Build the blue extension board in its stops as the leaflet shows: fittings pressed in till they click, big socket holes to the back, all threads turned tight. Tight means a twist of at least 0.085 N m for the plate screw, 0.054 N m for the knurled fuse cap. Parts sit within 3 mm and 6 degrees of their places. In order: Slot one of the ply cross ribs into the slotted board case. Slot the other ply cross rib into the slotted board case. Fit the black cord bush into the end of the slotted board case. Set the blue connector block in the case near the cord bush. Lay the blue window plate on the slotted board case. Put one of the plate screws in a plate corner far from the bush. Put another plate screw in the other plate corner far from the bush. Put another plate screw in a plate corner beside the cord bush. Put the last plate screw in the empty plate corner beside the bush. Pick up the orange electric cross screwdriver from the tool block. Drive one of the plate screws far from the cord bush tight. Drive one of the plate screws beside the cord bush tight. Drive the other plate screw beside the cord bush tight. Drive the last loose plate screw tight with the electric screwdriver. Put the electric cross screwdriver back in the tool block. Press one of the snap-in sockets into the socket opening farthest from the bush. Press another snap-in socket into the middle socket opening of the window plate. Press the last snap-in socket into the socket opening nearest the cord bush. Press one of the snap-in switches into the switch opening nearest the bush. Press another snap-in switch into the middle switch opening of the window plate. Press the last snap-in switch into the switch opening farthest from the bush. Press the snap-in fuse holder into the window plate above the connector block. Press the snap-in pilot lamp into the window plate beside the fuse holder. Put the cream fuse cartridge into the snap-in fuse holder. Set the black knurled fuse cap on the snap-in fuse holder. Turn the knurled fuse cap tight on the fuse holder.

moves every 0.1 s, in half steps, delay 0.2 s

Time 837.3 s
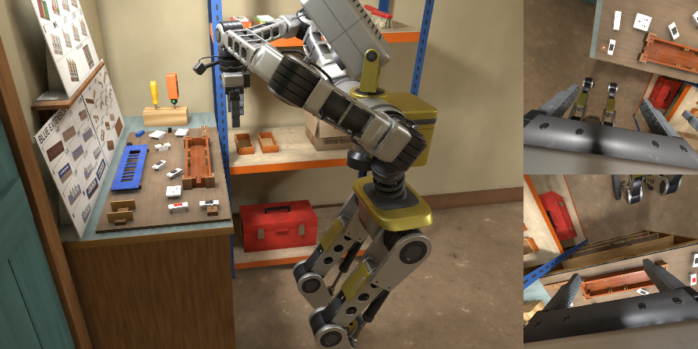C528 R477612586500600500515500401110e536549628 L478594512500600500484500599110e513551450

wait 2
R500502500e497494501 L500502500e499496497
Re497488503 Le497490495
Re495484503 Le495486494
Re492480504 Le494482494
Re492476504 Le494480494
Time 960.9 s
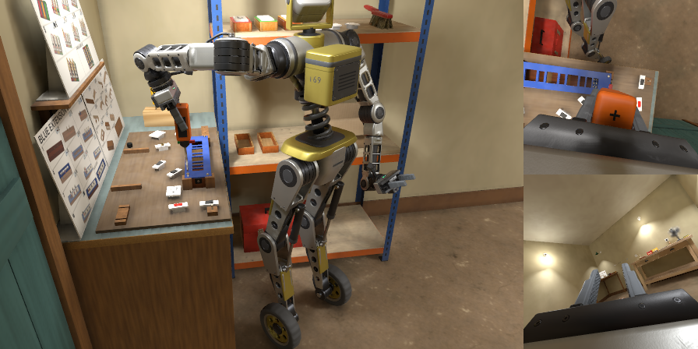C528 R632677576543451424422522441040e608636641 L440608536538592503506500400042e480549496

L504508499
L504510501
L502510501
L500514500
L500518500500500500500
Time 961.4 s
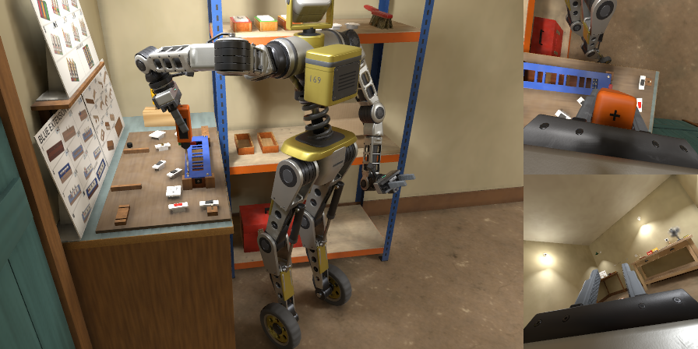C528 R632677576543451424422522441040e608636641 L441610536538592503506500400042e480549496

L500520500
hold
L501522503
hold
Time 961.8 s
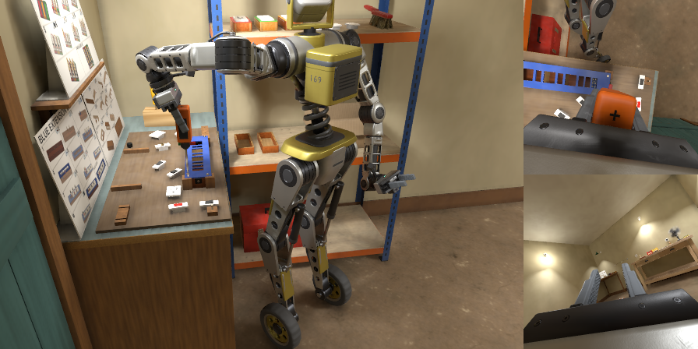C528 R632677576543451424422522441040e608636641 L441610536537593501507499400042e480548496

hold
L503520497
L501520498
hold
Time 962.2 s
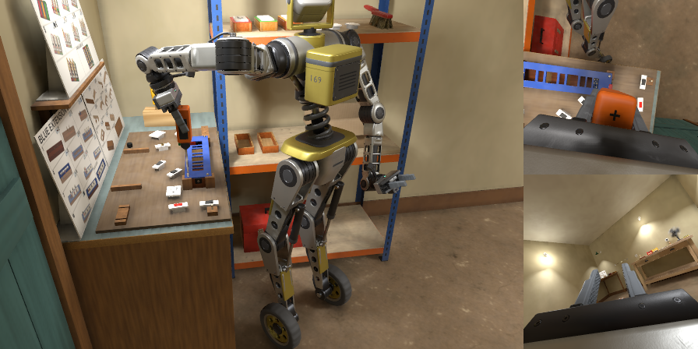C528 R632677576543451424422522441040e608636641 L441610536537593503507501400042e480549496

L504520501
hold
hold
hold
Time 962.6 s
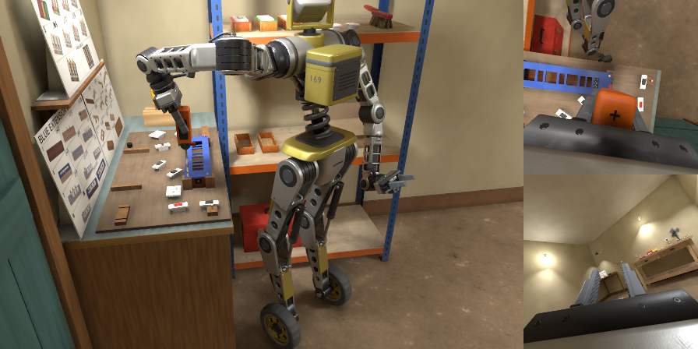C528 R632677576543451424422522441040e608636641 L441611536537593503507501400042e480549496

L503516499
hold
L503516499
hold
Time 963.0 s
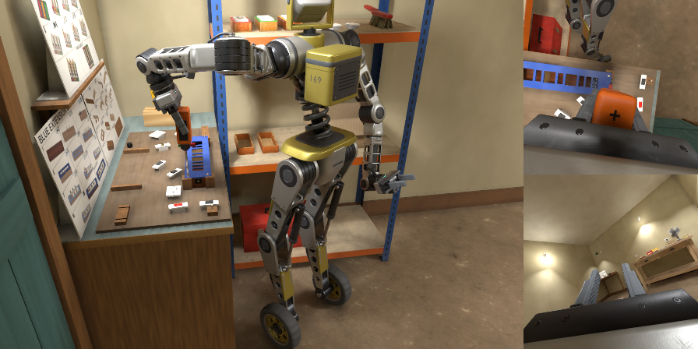C528 R632677576543451424422522441040e608636641 L441611536537593502507500400042e480549496

L503516499
L502516501
L502516501
hold
